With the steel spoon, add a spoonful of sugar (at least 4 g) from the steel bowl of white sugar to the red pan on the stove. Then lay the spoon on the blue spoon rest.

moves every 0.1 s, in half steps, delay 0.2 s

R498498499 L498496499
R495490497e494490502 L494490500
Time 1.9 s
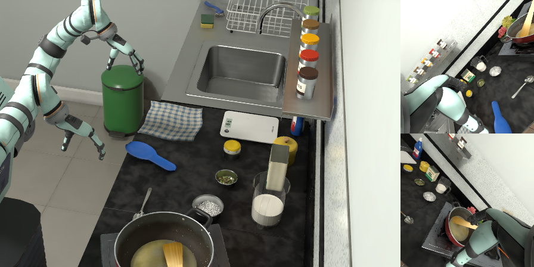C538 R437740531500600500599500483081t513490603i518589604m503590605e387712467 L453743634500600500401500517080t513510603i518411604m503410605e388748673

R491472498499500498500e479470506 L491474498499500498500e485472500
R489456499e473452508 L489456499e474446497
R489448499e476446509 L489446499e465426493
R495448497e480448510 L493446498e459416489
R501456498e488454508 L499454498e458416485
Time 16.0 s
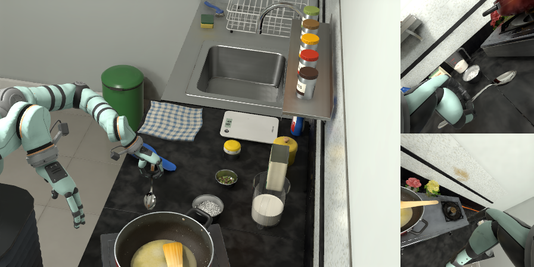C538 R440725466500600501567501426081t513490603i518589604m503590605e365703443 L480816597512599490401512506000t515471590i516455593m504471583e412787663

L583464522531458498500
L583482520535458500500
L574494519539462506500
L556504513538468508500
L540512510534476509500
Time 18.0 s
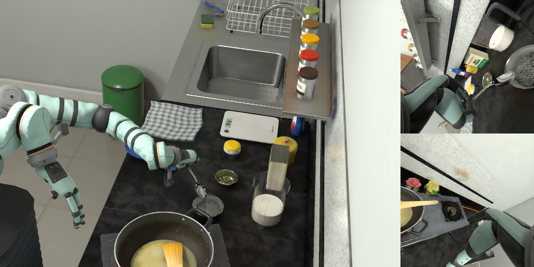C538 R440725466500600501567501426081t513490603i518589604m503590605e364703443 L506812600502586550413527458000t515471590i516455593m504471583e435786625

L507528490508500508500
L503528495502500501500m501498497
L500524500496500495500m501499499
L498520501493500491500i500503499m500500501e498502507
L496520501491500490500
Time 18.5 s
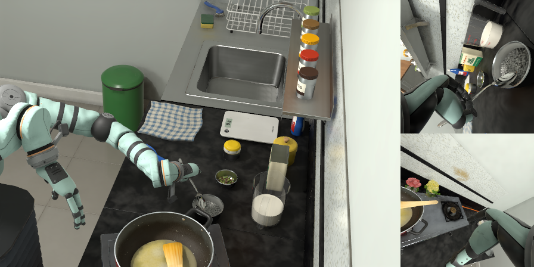C538 R440725465500600501567501426081t513490603i518589604m503590605e364703443 L508821598499583556413526459000t515470590i515455593m505470580e436788619

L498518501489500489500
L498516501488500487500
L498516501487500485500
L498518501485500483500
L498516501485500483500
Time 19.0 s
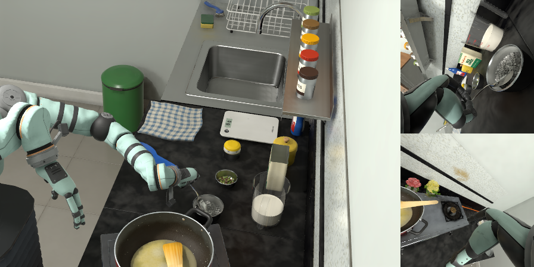C538 R440725465500600501567501426081t513490603i518589604m503590605e364703443 L508827597509588547416532455000t515469589i516457593m505470582e434790623

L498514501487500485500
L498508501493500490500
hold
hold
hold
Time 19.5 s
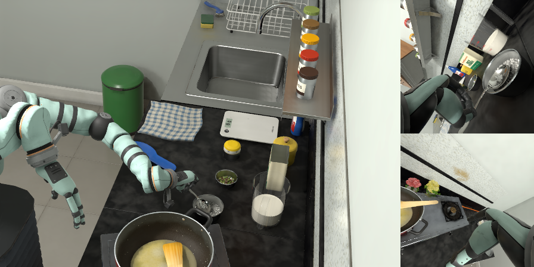C538 R440725466500600501567501426081t513490603i518589604m503590605e364703443 L508830597518590539420537452000t515469589i516457593m505470582e432793626

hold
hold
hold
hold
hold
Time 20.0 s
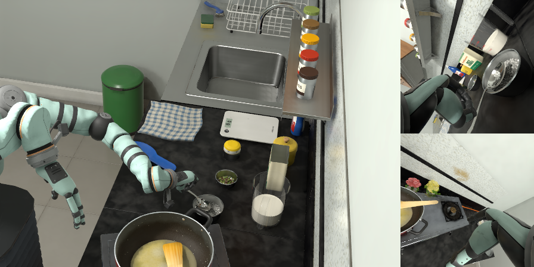C538 R440725466500600501567501426081t513490603i518589604m503590605e364703443 L508830597518590539420537452000t515469589i516457593m505470582e432793626

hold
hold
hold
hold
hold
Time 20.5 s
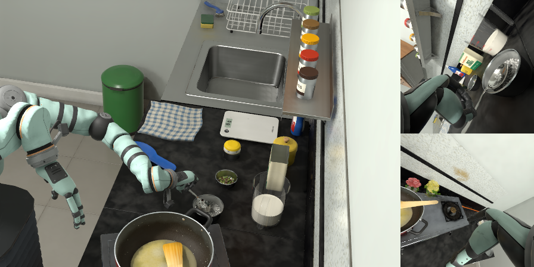C538 R440725466500600501567501426081t513490603i518589604m503590605e364703443 L508830597518590539420537452000t515469589i516457593m505470582e432793626

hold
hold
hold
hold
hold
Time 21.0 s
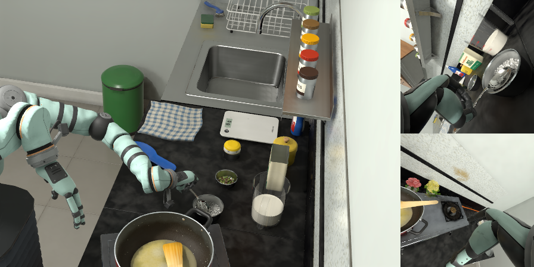C538 R440725466500600501567501426081t513490603i518589604m503590605e364703443 L508831597518590539420537452000t515469589i516457593m505470582e432793626

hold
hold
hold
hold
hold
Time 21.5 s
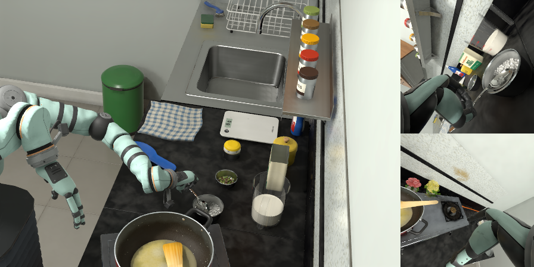C538 R440725466500600501567501426081t513490603i518589604m503590605e364703443 L508830597518590539420537452000t515469589i516457593m505470582e432793626

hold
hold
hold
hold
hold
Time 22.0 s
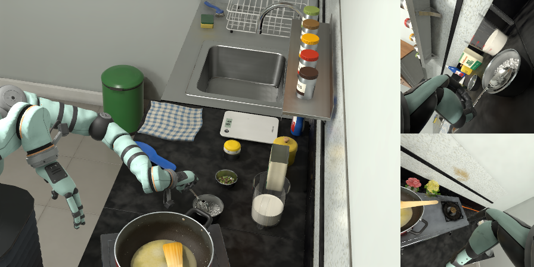C538 R440725466500600501567501426081t513490603i518589604m503590605e364703443 L508831597518590539420537452000t515469589i516457593m505470582e432793626

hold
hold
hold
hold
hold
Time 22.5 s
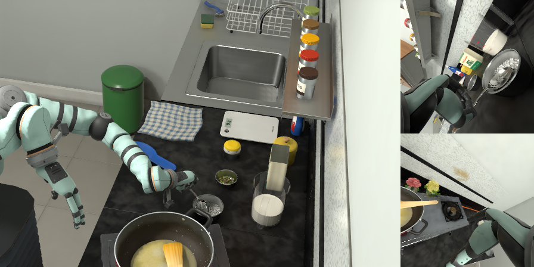C538 R440725466500600501567501426081t513490603i518589604m503590605e364703443 L508831597518590539420537452000t515469589i516457593m505470582e432793626

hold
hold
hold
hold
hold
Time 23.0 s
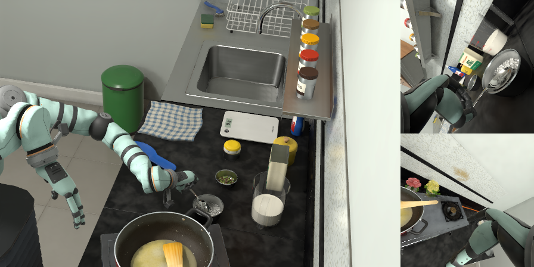C538 R440725466500600501567501426081t513490603i518589604m503590605e364703443 L508831597518590539420537452000t515469589i516457593m505470582e432793626

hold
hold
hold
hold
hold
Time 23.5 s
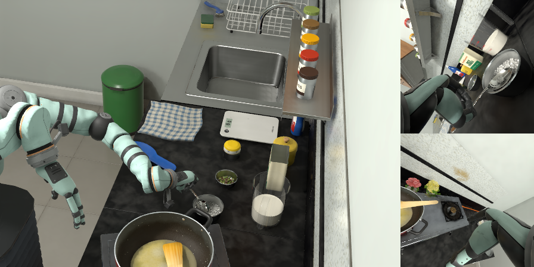C538 R440725466500600501567501426081t513490603i518589604m503590605e364703443 L508830597518590539420537452000t515469589i516457593m505470582e432793626

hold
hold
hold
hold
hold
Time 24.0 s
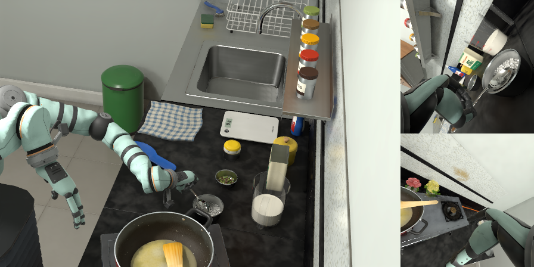C538 R440725466500600501567501426081t513490603i518589604m503590605e364703443 L508831597518590539420537452000t515469589i516457593m505470582e432793626

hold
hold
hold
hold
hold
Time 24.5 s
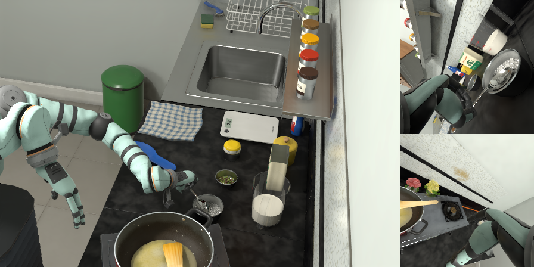C538 R440725466500600501567501426081t513490603i518589604m503590605e364703443 L508831597518590539420537452000t515469589i516457593m505470582e432793626

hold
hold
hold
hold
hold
